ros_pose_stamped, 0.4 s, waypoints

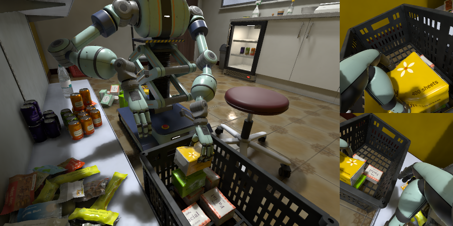R 489 -321 407, -11 3 -99, 99 -4 -11, 96, tips 15 -16 121, 21 110 122, 4 111 123, -13 111 119. L 590 -115 234, -2 -25 -97, -100 7 1, 61, tips 15 3 124, 21 -73 126, 4 -74 126, -12 -78 122. Camera 1008 -505 731, -77 46 -45, 51 86 1
right_pose: {position: {x: 0.4887, y: -0.3209, z: 0.4068}, orientation: {x: -0.720, y: -0.691, z: 0.028, w: 0.050}}
right_gripper: {position: 0.0960}
right_thumb: {thumb_x: 0.0150, thumb_y: -0.0163, thumb_z: 0.1206}
right_index: {index_x: 0.0209, index_y: 0.1101, index_z: 0.1216}
right_middle: {middle_x: 0.0042, middle_y: 0.1109, middle_z: 0.1231}
right_ring: {ring_x: -0.0128, ring_y: 0.1112, ring_z: 0.1193}
left_pose: {position: {x: 0.5904, y: -0.1154, z: 0.2344}, orientation: {x: 0.677, y: -0.725, z: 0.083, w: 0.094}}
left_gripper: {position: 0.0611}
left_thumb: {thumb_x: 0.0155, thumb_y: 0.0029, thumb_z: 0.1239}
left_index: {index_x: 0.0212, index_y: -0.0728, index_z: 0.1261}
left_middle: {middle_x: 0.0040, middle_y: -0.0737, middle_z: 0.1262}
left_ring: {ring_x: -0.0124, ring_y: -0.0782, ring_z: 0.1219}

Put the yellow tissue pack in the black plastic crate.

right_pose: {position: {x: 0.4887, y: -0.3211, z: 0.4068}, orientation: {x: -0.721, y: -0.691, z: 0.027, w: 0.050}}
right_thumb: {thumb_x: 0.0150, thumb_y: -0.0172, thumb_z: 0.1206}
right_index: {index_x: 0.0209, index_y: 0.1100, index_z: 0.1217}
right_middle: {middle_x: 0.0042, middle_y: 0.1108, middle_z: 0.1232}
right_ring: {ring_x: -0.0128, ring_y: 0.1114, ring_z: 0.1193}
left_pose: {position: {x: 0.5906, y: -0.1149, z: 0.2292}, orientation: {x: 0.677, y: -0.725, z: 0.083, w: 0.093}}
left_gripper: {position: 0.0458}
left_thumb: {thumb_x: 0.0155, thumb_y: -0.0098, thumb_z: 0.1249}
left_index: {index_x: 0.0211, index_y: -0.0664, index_z: 0.1248}
left_middle: {middle_x: 0.0045, middle_y: -0.0687, middle_z: 0.1248}
left_ring: {ring_x: -0.0126, ring_y: -0.0777, ring_z: 0.1216}
